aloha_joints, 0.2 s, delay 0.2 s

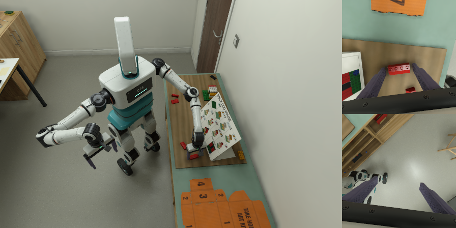R joints 68 88 -39 122 -74 115 -143, 303 -402 333, 0 0 -100, 0 -100 0, 128. L joints 74 9 -94 51 -98 75 16, 572 89 30, 0 0 -100, -45 -89 0, 81. Torso joints 389. Base. Camera 876 -525 1336, -41 47 -78, 72 69 3
[1.293, 0.165, -1.635, 0.888, -1.718, 1.316, 0.281, 0.64, 1.190, 1.534, -0.674, 2.131, -1.291, 2.010, -2.488, 1.00, 0.389, 0.000, 0.000, 0.000]

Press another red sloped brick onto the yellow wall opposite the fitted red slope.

[1.290, 0.163, -1.635, 0.883, -1.719, 1.313, 0.279, 0.41, 1.190, 1.534, -0.674, 2.131, -1.291, 2.010, -2.488, 1.00, 0.389, 0.000, 0.000, 0.000]
